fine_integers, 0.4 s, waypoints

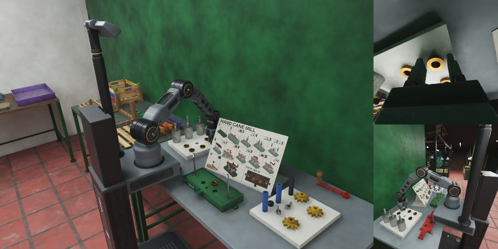R 563 143 45, -1 0 -100, -23 -97 1, 47. Base. Camera -403 -1252 918, 45 80 -40, 85 -51 -7
56311,14335,4463,31153,-3636,-133,4710,0,0,0

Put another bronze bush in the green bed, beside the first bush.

56313,14344,4454,31154,-3635,-132,2710,-3,0,-4
